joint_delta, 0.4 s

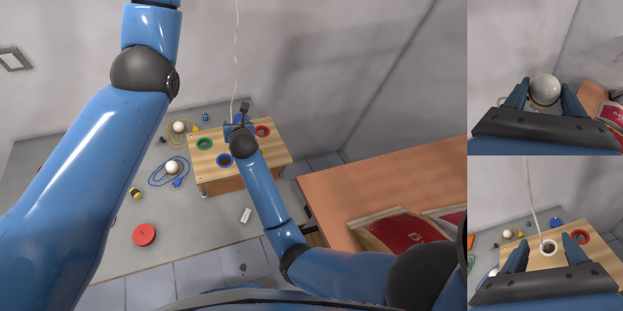R joints -18 11 107 -20 -63 -159, 653 -97 1129, 85 -4 -53, -5 -100 0, 66. L joints -21 88 64 26 -92 167, 716 -136 1669, 57 -69 -45, -77 -64 0, 61. Torso joints 818. Base. Head -8 55. Camera 103 -10 1733, 57 -8 -82, -14 -99 0

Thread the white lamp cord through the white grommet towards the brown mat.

R505524475505502495494 L501500501501500500490 B500500500 E500500
